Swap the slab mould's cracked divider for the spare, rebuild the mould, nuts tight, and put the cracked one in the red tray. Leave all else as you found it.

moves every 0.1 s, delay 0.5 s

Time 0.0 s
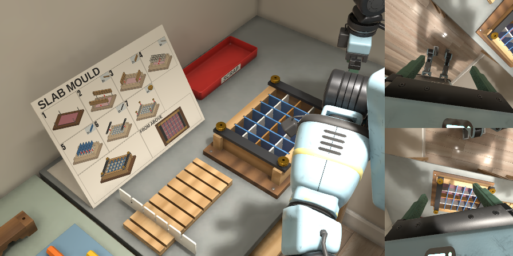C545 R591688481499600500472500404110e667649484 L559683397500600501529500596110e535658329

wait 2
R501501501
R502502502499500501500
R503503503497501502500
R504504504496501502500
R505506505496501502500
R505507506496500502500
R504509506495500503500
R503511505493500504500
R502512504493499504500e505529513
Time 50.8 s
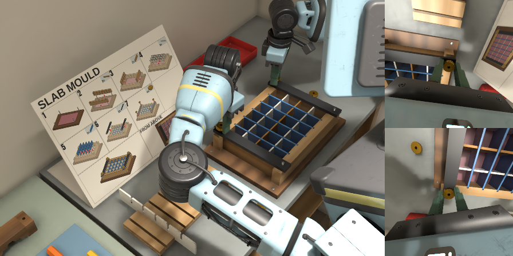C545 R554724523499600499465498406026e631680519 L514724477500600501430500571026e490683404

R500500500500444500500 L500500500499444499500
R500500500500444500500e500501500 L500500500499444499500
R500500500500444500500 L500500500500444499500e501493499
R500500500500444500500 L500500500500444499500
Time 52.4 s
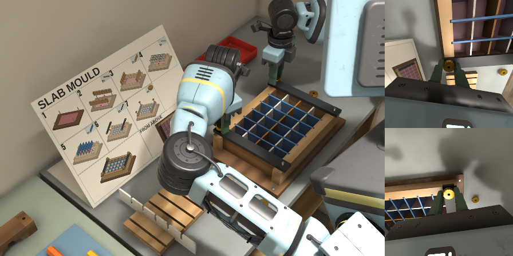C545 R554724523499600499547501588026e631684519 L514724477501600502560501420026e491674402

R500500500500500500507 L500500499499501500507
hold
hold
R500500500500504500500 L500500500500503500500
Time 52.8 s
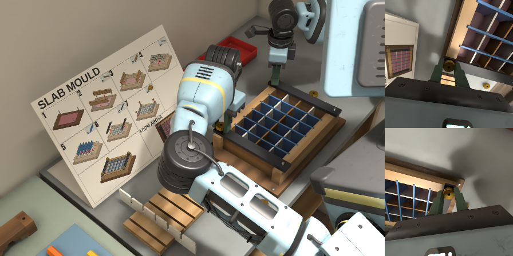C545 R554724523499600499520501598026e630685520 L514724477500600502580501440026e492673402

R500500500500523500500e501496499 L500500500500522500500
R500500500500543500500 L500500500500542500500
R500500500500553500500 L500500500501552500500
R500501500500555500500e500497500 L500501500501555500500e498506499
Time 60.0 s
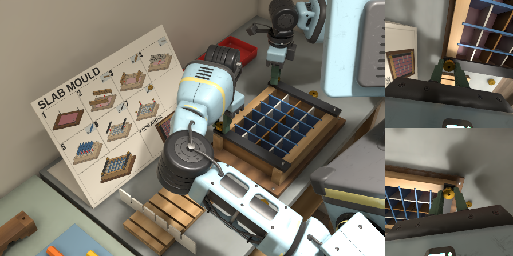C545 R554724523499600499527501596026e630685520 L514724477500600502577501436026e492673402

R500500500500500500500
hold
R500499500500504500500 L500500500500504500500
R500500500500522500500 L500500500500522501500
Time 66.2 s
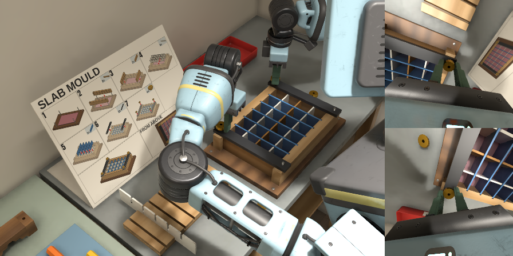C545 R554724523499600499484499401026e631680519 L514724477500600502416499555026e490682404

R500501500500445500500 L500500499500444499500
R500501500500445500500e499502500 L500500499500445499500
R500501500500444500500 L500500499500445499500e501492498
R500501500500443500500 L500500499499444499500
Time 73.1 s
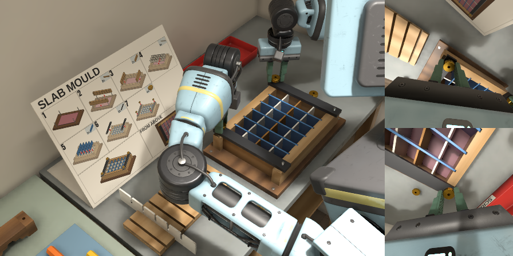C545 R554724523499600499401499484026e631677518 L514723477501600501525499597026e490685404

R500500500499444500500 L500500500499444499500e501493499
R500500500500444500500 L500500499499444499500
R500500500500445500500 L500500499499444499500
R500500500499444500500 L500500499499444499500
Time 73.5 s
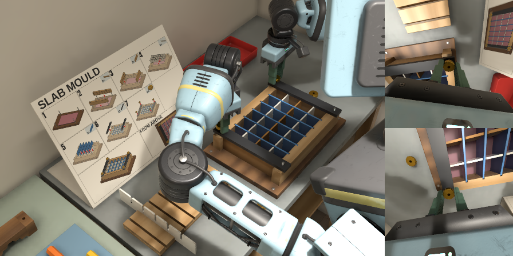C545 R554724523499600500445499416026e631678519 L514723477501600501446499584026e490683404

R500500500499444500500 L500500500499445499500
R500500500499444500500e500501500 L500500500500444499500
R500500500500445500500 L500500500500444499500
R500500500500444500500 L500500499500444499500
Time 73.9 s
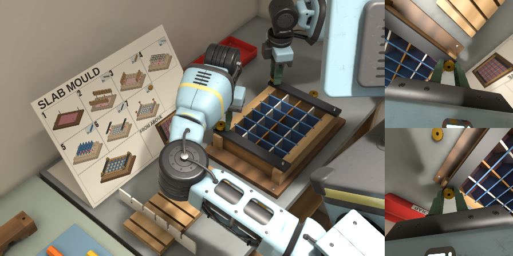C545 R554724523499600500525500403026e631679519 L514723477500600502401500516026e490681403

R500500500499444500500 L500500499500445499500
R500500500500444500500e499502500 L500500499499444499500e501493499
R500500500500445500500 L500500500499444499500
R500500500500445500500 L500500500499445500500
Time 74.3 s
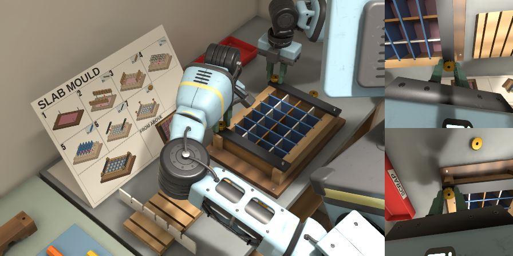C545 R554724523499600499588501453026e631682519 L514723477500600501421501438026e490680403

R500500500500444500500e499502500 L500500499499444500500
R500500500500445500500 L500500499499445500500
R500500500500450500500 L500500499499450499500
R500500500500469500500 L500500500499469499500
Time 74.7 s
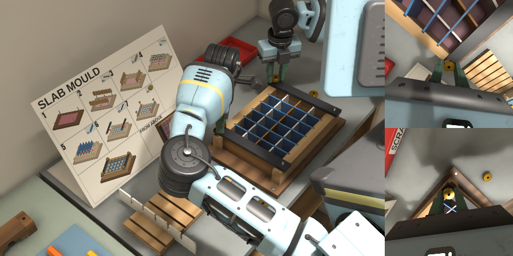C545 R554724523499600499597501524026e631683519 L514723477501600501482501402026e491677403

R500500500500489500500
L500500500500498500500
hold
hold
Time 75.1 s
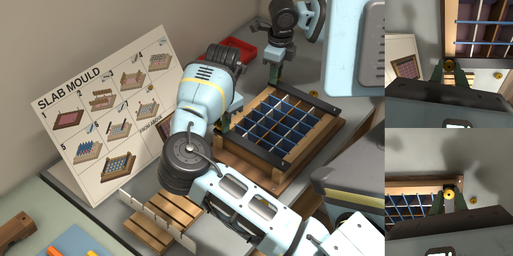C545 R554723523499600499549501587026e630684519 L514723477500600502560501420026e491675402

R500500500500500500510 L500500500500500500510
R500500500500500500507e500497500 L500500500500500500507
Re500497500
hold
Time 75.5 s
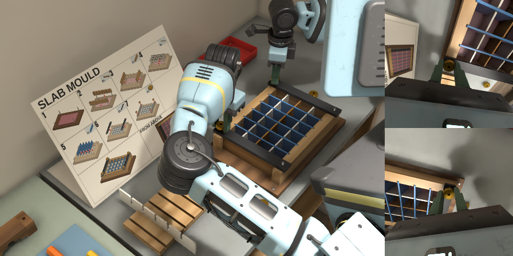C545 R554723523499600499523501597026e630685520 L514723477500600502580501440026e492674402

R500501500500504500500 L500501500500504500500
R500500500500522500500 L500500500500522500500
R500500500500541500500e501497500 L500500500500542500500e499503499
R500500500500552500500 L500500500500553500500
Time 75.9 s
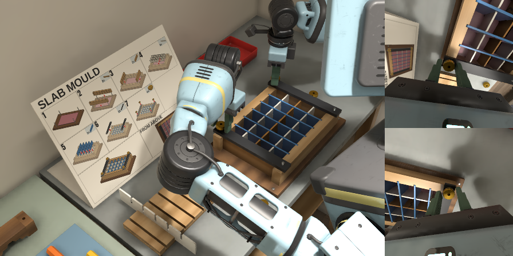C545 R554723523499600499523501597033e630685519 L514723477500600501580501440033e492674402

R500500500500555500500 L500500500500555500500
R500500500500555500500e501497500 L500500500501555500500e499505501
R500500500500555500500 L500500500501555500500
R500499500500556500500 L500499500501556501500
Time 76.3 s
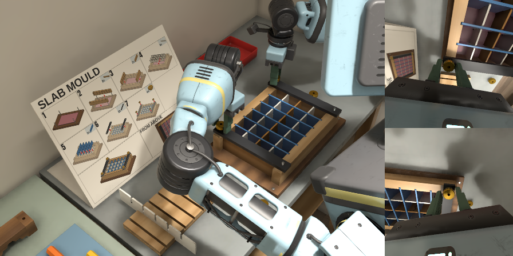C545 R554724523499600499544501590033e630685519 L514723477500600501565501424033e491674402

R500499500500556500500e501494499 L500500500501556501500
R500500500500556500500 L500501500500556500500
R500500500500555500500 L500500500500555500500
R500500500500555500500 L500499500501556501500
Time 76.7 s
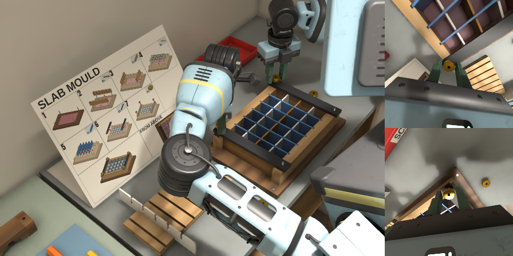C545 R554724523499600499595501530033e631683519 L514723477501600501488501401033e491676403

R500501500500555499500e500496499 L500500500501556501500
R500500500500556500500 L500501500500556500500
R500500500500556500500e501494499 L500500500500555500500
R500501500500556500500 L500501500500556500500
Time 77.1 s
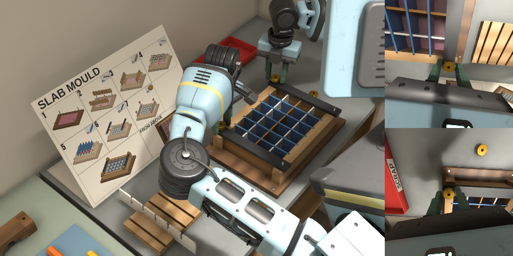C545 R554723523498600499586501449033e631682519 L514723477501600501419501442033e490679403

R500499500500556500500 L500500500501556500500
R500499500500556500500e500495499 L500499500501556501500e500500501
R500500500500556500500 L500500500500555501500
R500500500500555500500 L500500500500555500500
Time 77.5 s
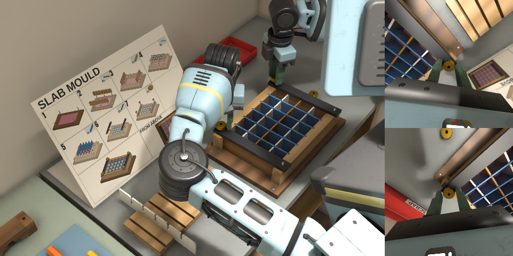C545 R554723523499600499521500402033e631681519 L514723477501600501402501521033e490681403

R500500500500555500500e501495499 L500501500500556500500
R500500500500556500500 L500500500501556500500
R500499500500556500500e501495499 L500500500501555500500
R500500500500556500500 L500500500500556501500
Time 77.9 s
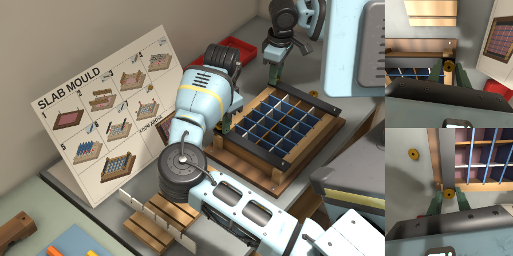C545 R554724523499600499451499413033e631679519 L514723477501600501441499581033e490683404

R500500500500555500500e501493498 L500500500500555501500
R500501500500555500500 L500500500500556500500
R500499500500556500500 L500500500500556500500
R500499500500554500500e501493498 L500499500501555500500e501499499
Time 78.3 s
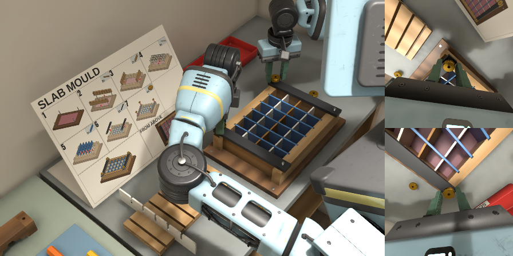C545 R554724523499600499401499488033e631677518 L514723477501600502529498596033e490685404

R500500500500550500500 L501500500501550500500
R500500500500531500500 L500500500500532501500
R500501500500511500500
L500500500500502500500
